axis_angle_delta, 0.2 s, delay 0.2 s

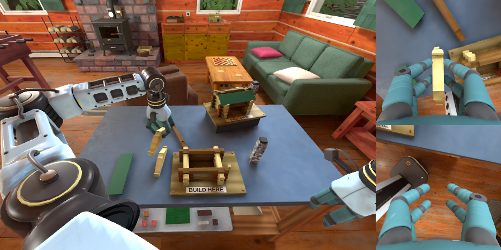R 425 -118 191, 0 0 -100, 78 -62 0, 31, tips 19 -24 131, 19 24 131, -19 24 131, -19 -24 131. L 382 417 144, 0 1 -100, 39 -92 0, 14, tips 18 14 131, 19 -16 131, -19 -15 131, -19 16 130. Base. Head 40 42. Camera 117 55 573, 57 48 -67, 64 -77 0

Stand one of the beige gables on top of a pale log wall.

right position: 0.0 0.0 0.0; rotation: 0.98 -0.19 -0.02 0.1; gripper: 3.1; index: 0.0 0.0 0.0; middle: 0.0 0.0 0.0; ring: 0.0 0.0 0.0
left position: 1.7 -9.9 0.4; rotation: -0.02 0.00 1.00 15.8; gripper: 0.0; thumb: 0.0 -1.2 -0.5; index: 0.0 1.9 -0.8; middle: 0.0 1.7 -0.7; ring: 0.0 -1.6 -0.7
head: -0.1 0.0
